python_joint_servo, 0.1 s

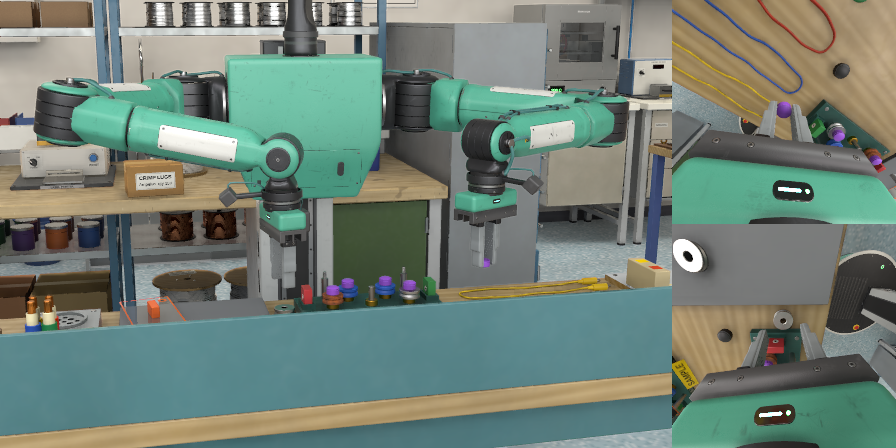R joints 95 31 -102 110 -89 80 -26, 521 -88 70, -1 0 -100, -97 -23 1, 48. L joints 86 55 -89 114 87 -89 87, 530 266 88, 0 0 -100, 49 -87 0, 21. Torso joints 642. Base. Camera 1965 -222 500, -96 15 -23, 15 99 0
right.servo_j([1.653, 0.545, -1.781, 1.912, -1.557, 1.388, -0.448])
right.gripper.move(0.048)
left.servo_j([1.500, 0.968, -1.546, 1.983, 1.514, -1.554, 1.523])
left.gripper.move(0.021)
torso.move(0.642)
base.move(0.000, 0.000, 0.000)

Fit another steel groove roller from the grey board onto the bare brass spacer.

right.servo_j([1.623, 0.540, -1.797, 1.906, -1.593, 1.365, -0.443])
left.gripper.move(0.000)
